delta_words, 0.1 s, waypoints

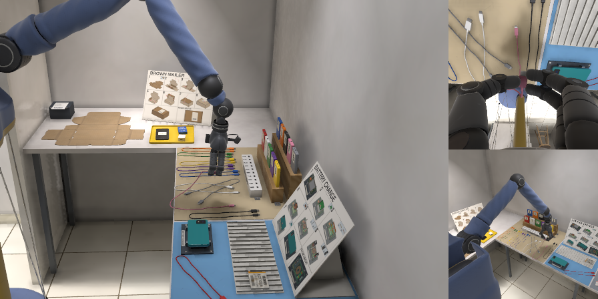R -19 839 1621, -11 99 -4, 9 -3 -100, 8, tips 0 -16 159, 15 13 160, -15 15 161. Base. Camera 1012, 1 42 91, 100 -3 0

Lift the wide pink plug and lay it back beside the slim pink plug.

R right 18 down 15 near 14 tipright 1 close 8t500507496i500498499m500494497 B500500500
